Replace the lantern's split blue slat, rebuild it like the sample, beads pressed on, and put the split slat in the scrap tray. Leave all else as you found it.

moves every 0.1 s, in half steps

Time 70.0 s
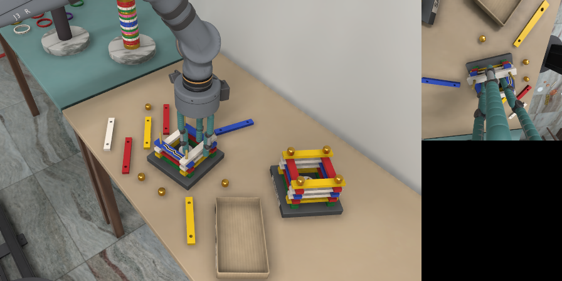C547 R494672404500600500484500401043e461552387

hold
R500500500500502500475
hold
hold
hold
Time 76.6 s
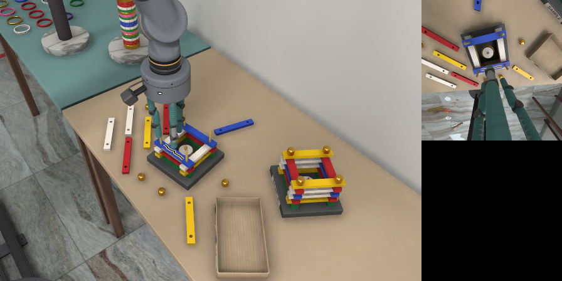C547 R478659401500600501599500484044e453535383

R502506500
hold
R500500500
hold
hold
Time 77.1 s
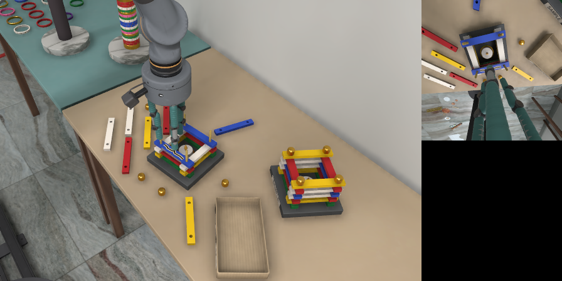C547 R478660401500600501599500484044e453535383

R498510500
R498524500
R500540500
R500548500
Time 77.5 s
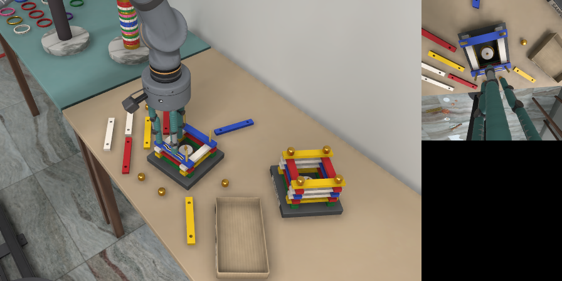C547 R478665401500600500599500484044e455539385

R500546500500500500500
R500538498
R502526500
R500514500
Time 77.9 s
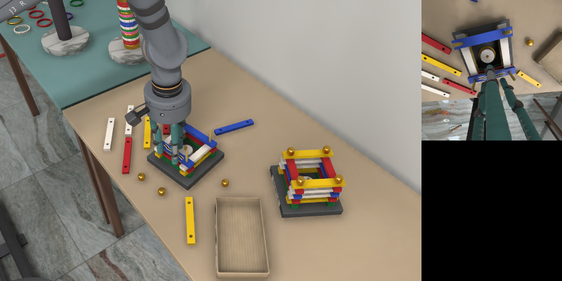C547 R478673401500600500599500484044e458546386

R500506500
hold
hold
R500500500500500500475
hold
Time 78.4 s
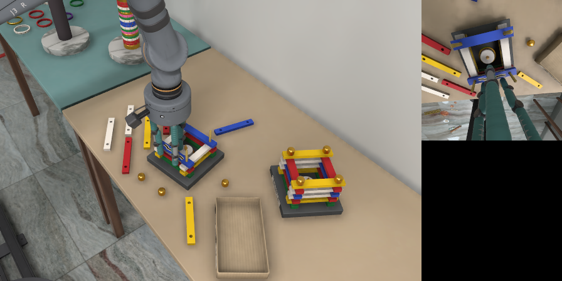C547 R478674401500600500599500484043e458546387

hold
hold
hold
hold
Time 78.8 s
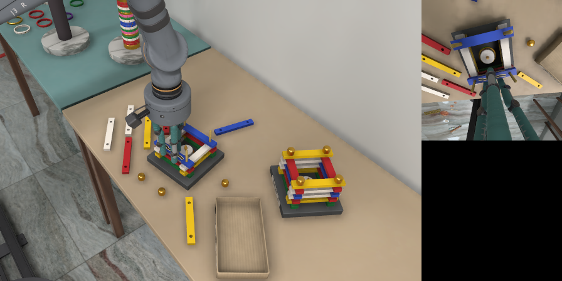C547 R478674401500600500599500484028e458546387

hold
hold
R500498500
R500490500
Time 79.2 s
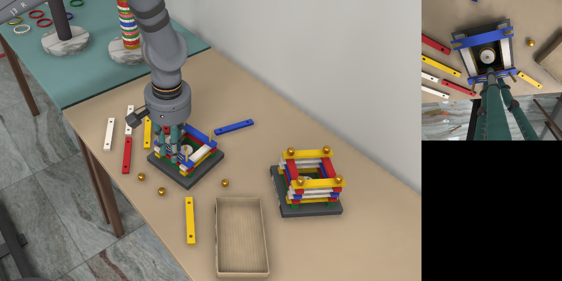C547 R478674401500600500599500484027e458546387

R500480500
R500468500
R500460500
R500458500
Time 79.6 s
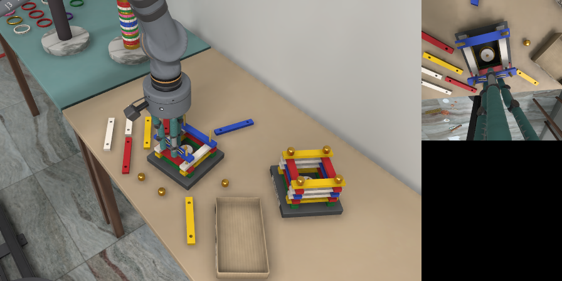C547 R478668401500600501599500484027e456541385

R500462498
R500468500
R500474500
R498486500
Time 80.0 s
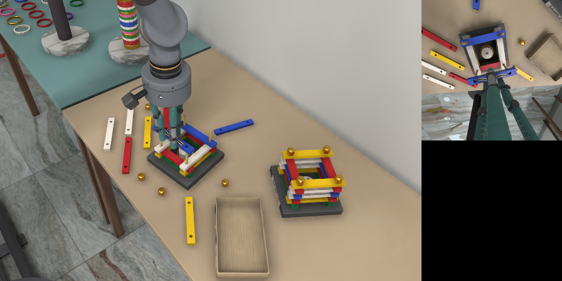C547 R478660401500600501599500484027e453535383

hold
hold
hold
R509500489500502500500
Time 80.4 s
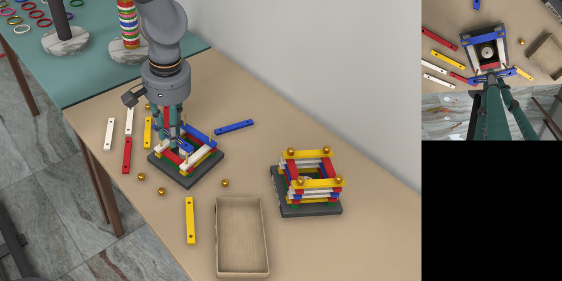C547 R478660400500600500599500484027e453535383

R520500476500506500500
R538500455500512500500
R553500435500516500500
R562500425500518500500
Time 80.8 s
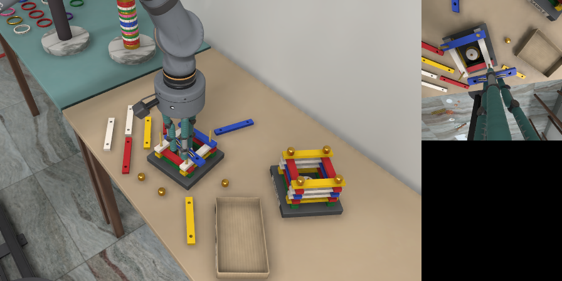C547 R487660389500600500597500474027e458536376

R564500420500520500500
R562502421500520500500
R564504420500522498500
R564510422500522498500
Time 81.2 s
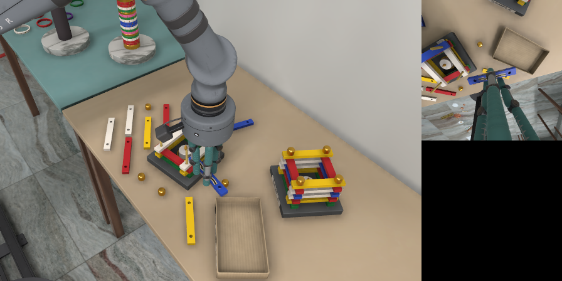C547 R501661372500600500591500459027e465540363

R564516422500524498500
R562530425500526498500
R558542429500526498500
R547556444498524498500
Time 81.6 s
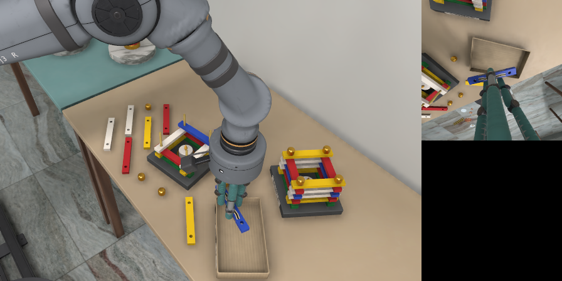C547 R514668356500600500582500442027e473550351

R533566459500520498500
R518556478500514498500
R507536493500508498500
R502518500
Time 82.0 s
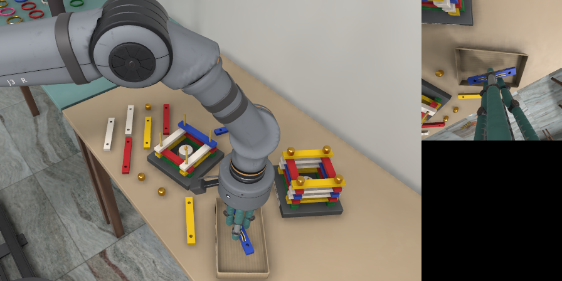C547 R517679352500600500576500435027e476563347

hold
R500500502500500500500
hold
hold
R504512500
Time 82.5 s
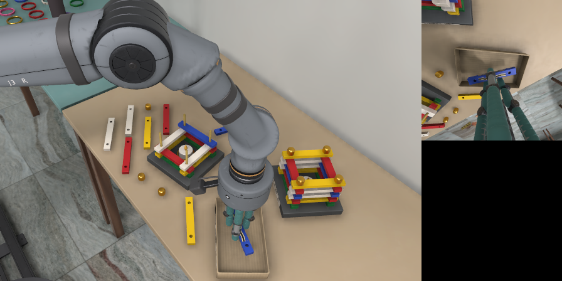C547 R518679352500600500576500435027e476563347

R506526498500502500500
R504536498
R502538500
R502528500
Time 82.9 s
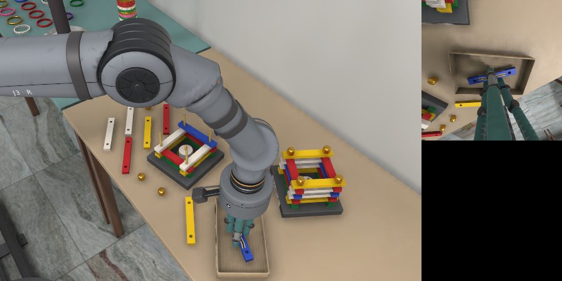C547 R518687352500600500575500434027e477571347

R500518500
hold
R500504500
hold
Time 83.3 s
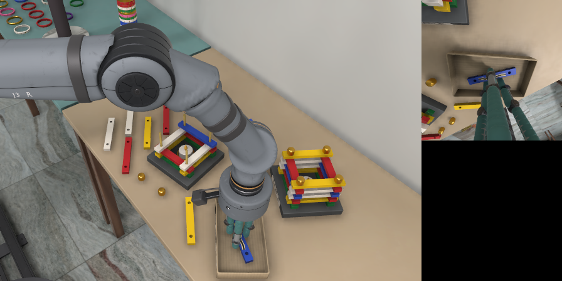C547 R518688352500600500575500434027e477572347

hold
R500500500
hold
hold
hold
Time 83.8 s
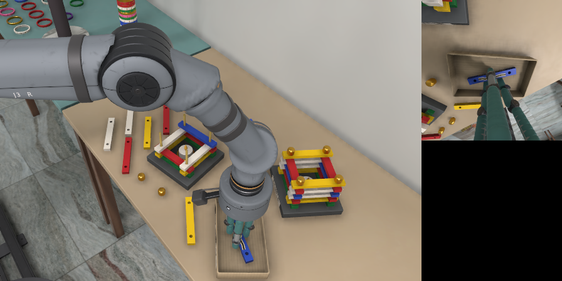C547 R519688352500600500575500434027e477572347

R500500500500500500516
hold
hold
hold
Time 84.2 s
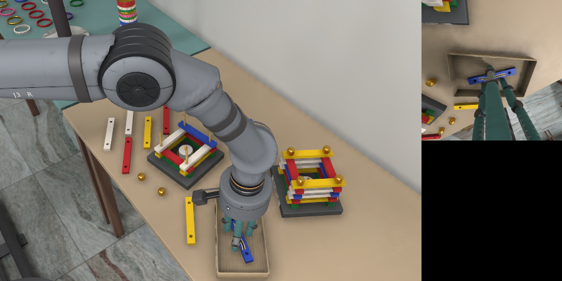C547 R519688352500600500575500434044e477572347

hold
hold
R500496500500500500497
R500482500
R500466502500504500500
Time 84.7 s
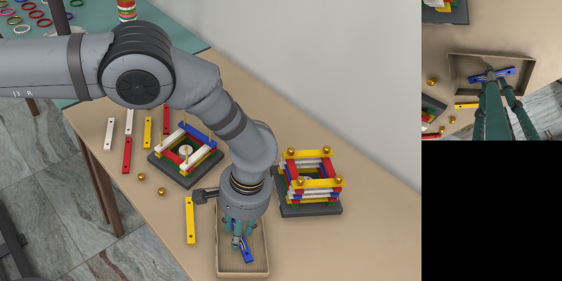C547 R519686352500600500575500434041e477571347

R499456506502512498500
R499454514502520496500
R500460528501526494500
R501472538501530494500
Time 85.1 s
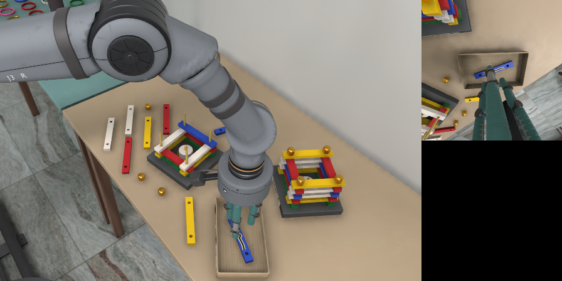C547 R519677354503600501567499426041e475560349

R499482538503532494500
R499490534505532494500
R501492532505532494500
R501494536505532494500
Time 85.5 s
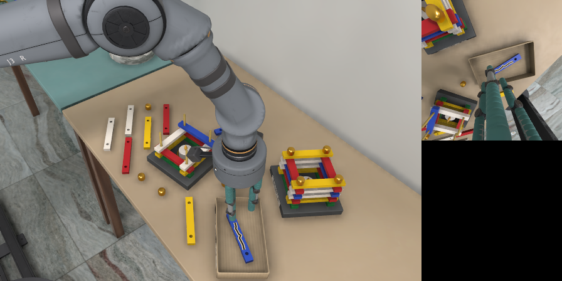C547 R519674363509600503545498411041e473556355

R501496540505534494500
R500498546505534494500
R500498548505532494500
R500498550507532493500
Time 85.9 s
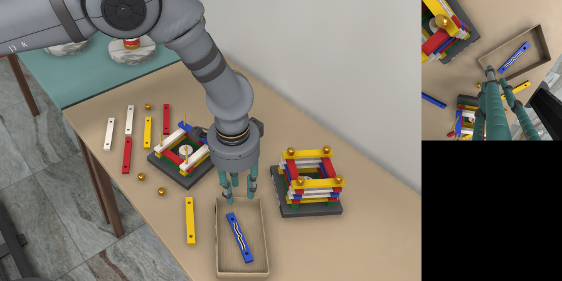C547 R519673373515599504521500402041e471554362

R500498552507532493500
R500500552508532495500
R500500552510532495500
R500500552509532493500
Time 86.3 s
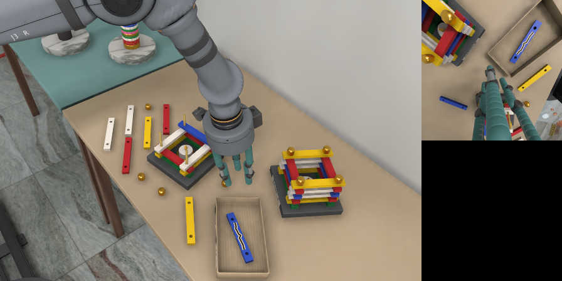C547 R519673384520598506496506400041e468554370

R500500552509532493500
R499500554509532493500
R500500552510532495500
R500500552512532495500
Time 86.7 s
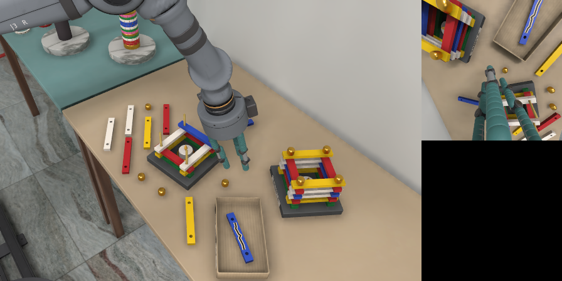C547 R519673396526596507473514405041e464556379

R500498552511532493500
R500498552511532493500
R501498554512532495500
R500500552514530495500
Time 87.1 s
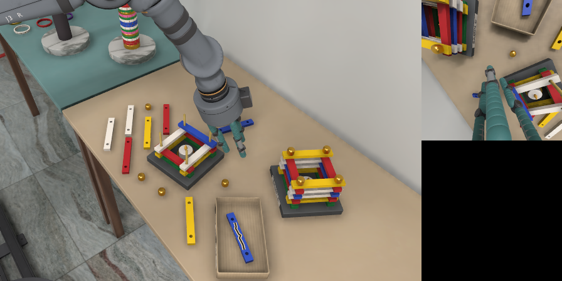C547 R519673408532594508451524416041e459558388

R500500550514530495500
R500500552514532495500
R499500554514532495500
R500500550514530495500
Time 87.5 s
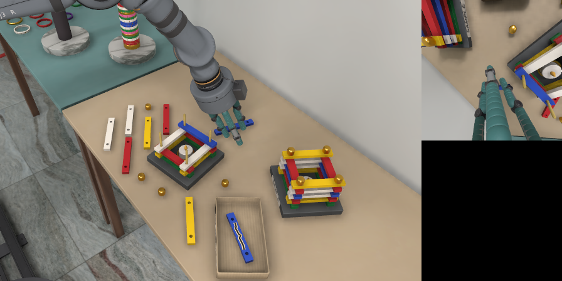C547 R519673418537593510436533431041e453563395

R502500546516530495500
R502500544516530495500
R500500544516530495500
R500502542516530495500
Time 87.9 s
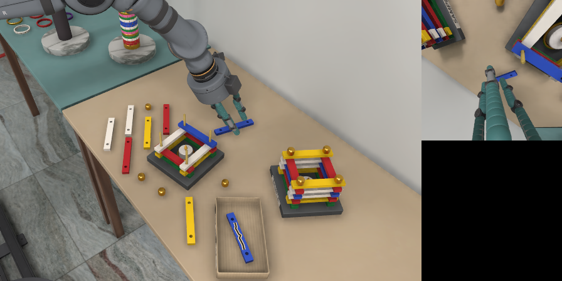C547 R519673429543590511422543454041e446569401

R501504536518528495500
R501506534516526497500
R501508536512520497500
R499514538508514497500
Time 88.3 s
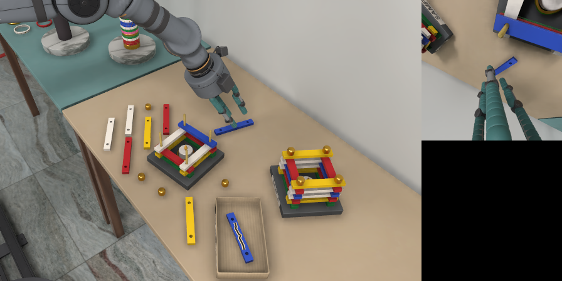C547 R519674436547587512417548473041e441576405

R499528532
R500534522
R503524508
R500510502
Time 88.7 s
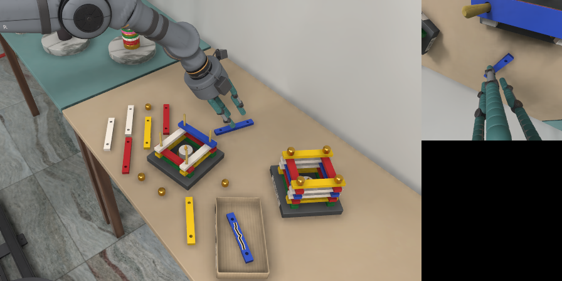C547 R519680442548587512416549478041e440584407

hold
hold
hold
hold
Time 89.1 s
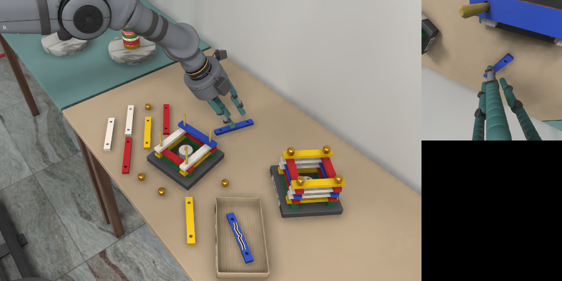C547 R519680442548587512416550478041e440584407

R504510500
R508518501
R510526501
R508526501
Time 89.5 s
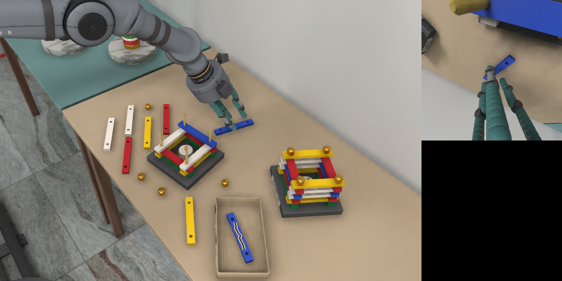C547 R520684442548587512416550478041e442588407

R504522500
R500516502
R500512500
R500508500
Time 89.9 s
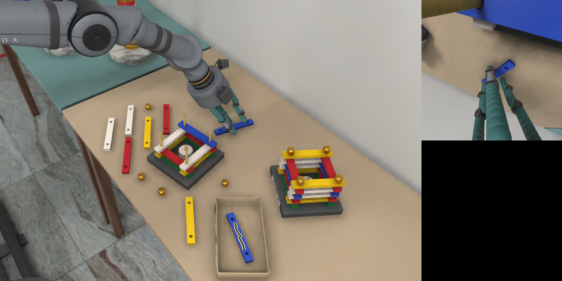C547 R520687442548587512416550478041e442593406

hold
hold
R500504498500500500491
R498502498500500500474
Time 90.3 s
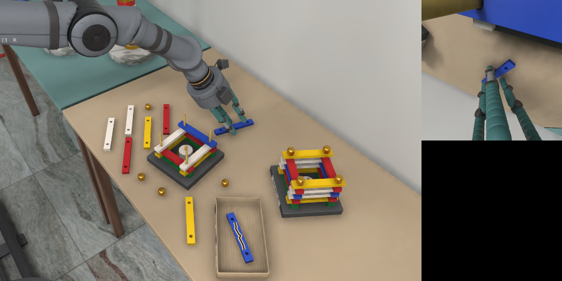C547 R520687442548587512416550478039e442593406

R496504498
R496504500
hold
hold
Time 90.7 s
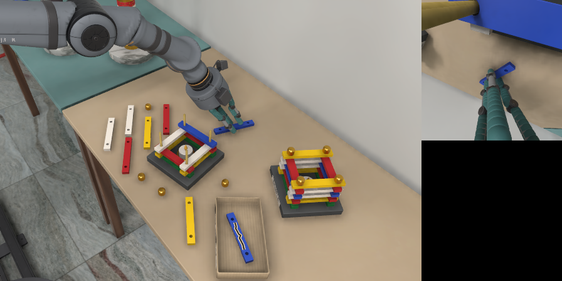C547 R520688442548587512416550478022e442593406

hold
hold
hold
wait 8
R500484500
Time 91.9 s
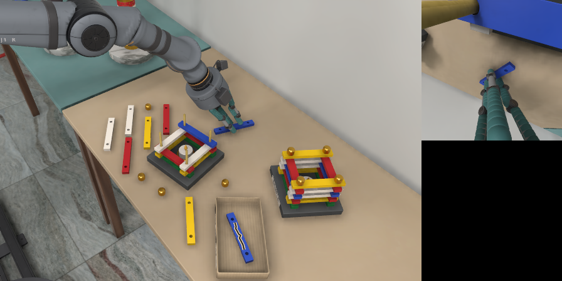C547 R520688442548587512416550478022e442593406

R500464498
R496434494
R491412491
R485406483
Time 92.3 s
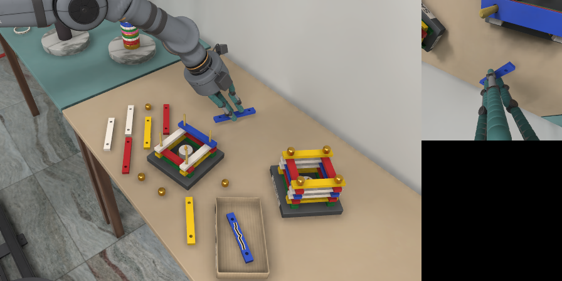C547 R519672441549586513416550478022e440579407

R478414474
R478440474496494502500e491420489
R482464481493484507500
R489482485491478509500
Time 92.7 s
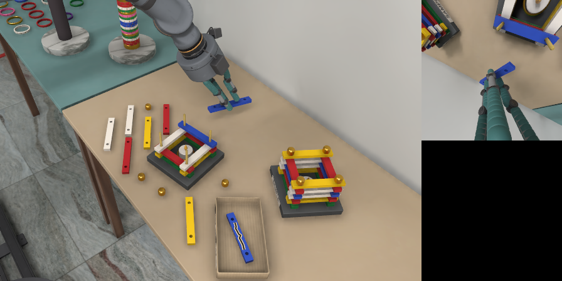C547 R514660436546588514417548470022e438562405

R491488487489474509500
R487488489489470509500
R485486489491470509500
R487490487493470509500
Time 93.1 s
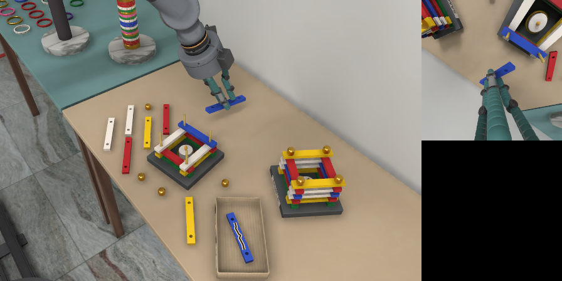C547 R512658434538591515423540451022e442554402

R487492487493470509500
R485492485493470509500
R485490485493468509500
R485492485495468508500
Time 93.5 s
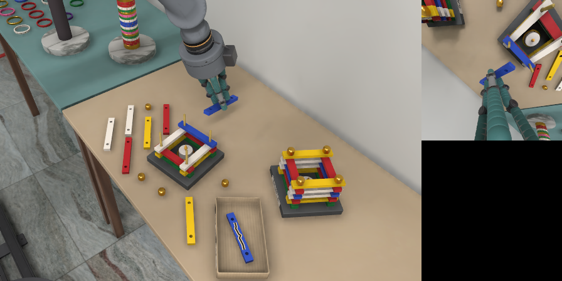C547 R508656430527594518436532430022e446549398

R485494483495468508500
R485496483497468506500
R483496483497468506500
R481496484497468508500
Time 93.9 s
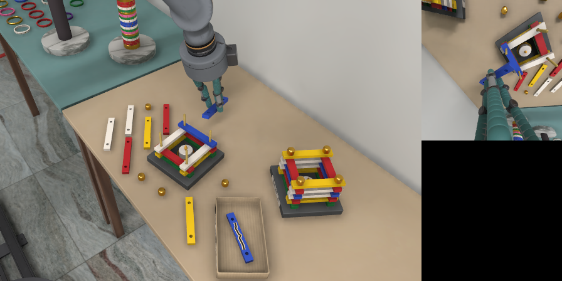C547 R504655426518596521453527416022e450546393

R480496482497470508500
R482498479499468506500
R480500482501468506500
R480500480501468506500
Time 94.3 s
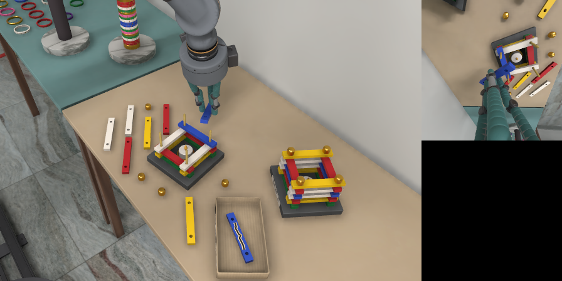C547 R500654422508597523473524407022e452544389

R480500480501468506500
R480500480501468506500
R480500480502468506500
R482500481502468506500
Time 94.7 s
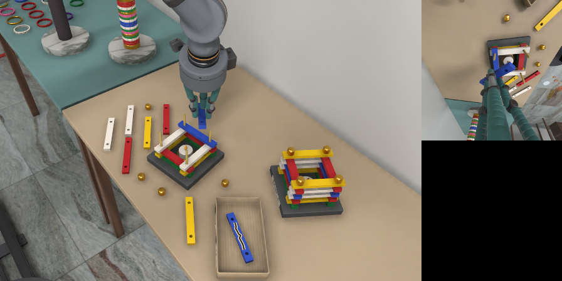C547 R496654418498597525495525403022e455544385

R482500481504470506500
R483500483504470506500
R483500483506468505500
R483500483506468505500
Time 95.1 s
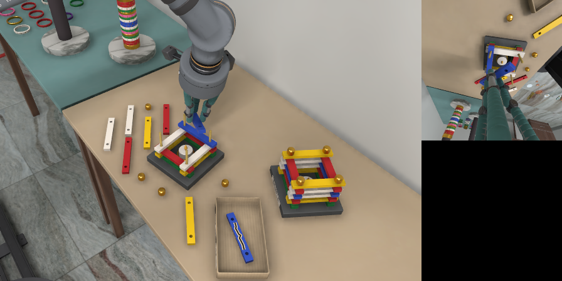C547 R492654414490596527515528405022e458544381

R483502483506470505500
R485502485506470503500
R485500487508470503500
R485500487510470503500
